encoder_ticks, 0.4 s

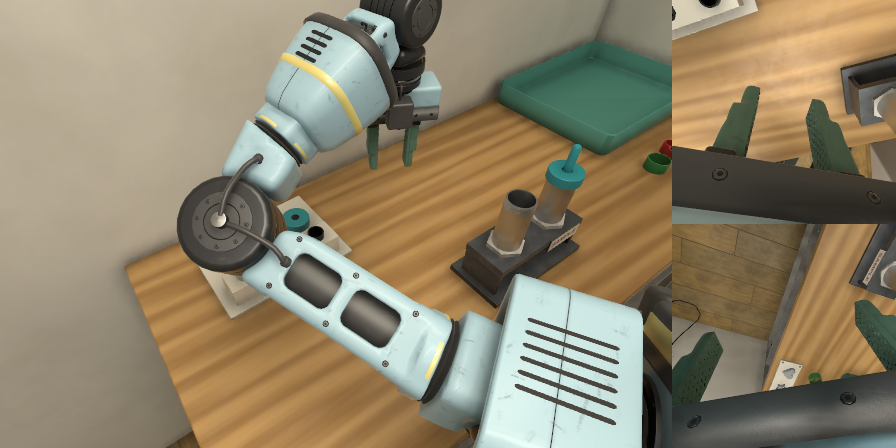R joints 169 4 -83 64 -52 115 -108, 432 6 400, 0 0 -100, 0 100 0, 110. L joints 40 103 27 106 113 -116 -126, 365 490 253, 0 0 -100, 50 -87 0, 40. Torso joints 272. Base. Camera -130 334 643, 62 32 -71, 42 -91 -4
3971,2089,1105,2774,1458,3357,818,110,2498,3217,2361,3249,3333,727,611,40,272,0,0,2048

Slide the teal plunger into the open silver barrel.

3974,2088,1106,2770,1459,3359,816,110,2798,3257,2000,3169,3292,747,594,40,270,0,0,2048
